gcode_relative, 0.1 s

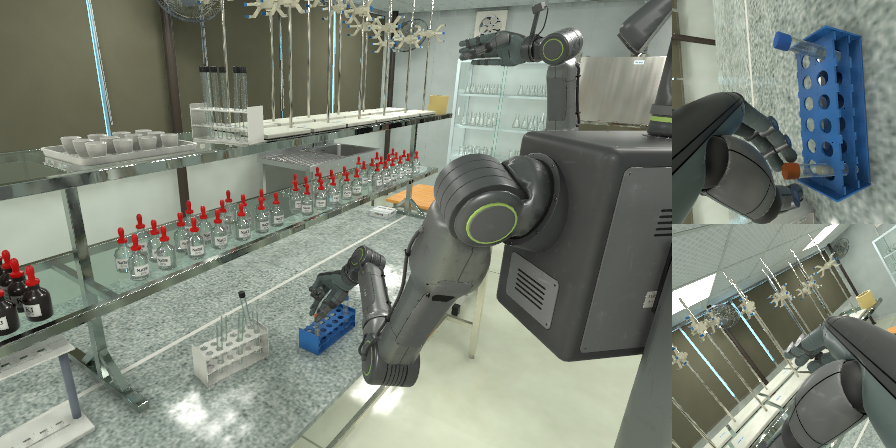R 725 7 860, 44 87 -24, 89 -38 25, 114, tips 18 -13 147, 25 124 148, 5 125 149, -15 125 145, -33 123 122. L 638 422 112, -18 62 -76, -98 -5 19, 24, tips 18 -35 148, 28 -76 149, 7 -76 150, -12 -48 79, -26 -46 71. Camera -455 572 793, 93 -17 -33, -17 -98 2

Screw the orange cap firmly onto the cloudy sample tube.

T2 G91 G1 X0.0 Y0.0 Z0.0 A0.0 B0.0 C0.0 S21.9
T2 M100 (thumb) -0.2 -1.9 0.0
T2 M100 (index) 0.0 1.5 0.0
T2 M100 (middle) 0.0 1.7 -0.1
